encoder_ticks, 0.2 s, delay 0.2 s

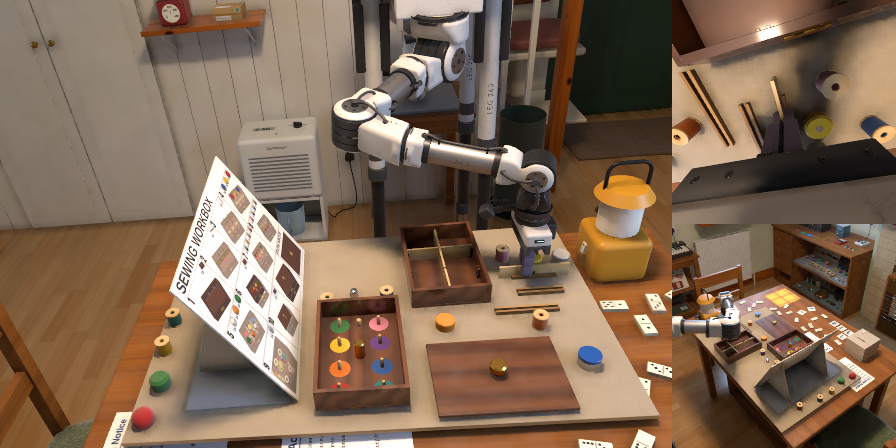R joints 42 87 -100 112 83 -82 -19, 682 113 46, 0 0 -100, -100 0 0, 3. Torso joints 617. Base. Camera 1575 -206 789, -83 -5 -56, 0 100 -9
2522,3038,914,3320,2998,1115,1833,3,617,0,0,2048

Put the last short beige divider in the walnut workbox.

2523,3044,925,3324,3008,1107,1834,0,617,0,0,2048
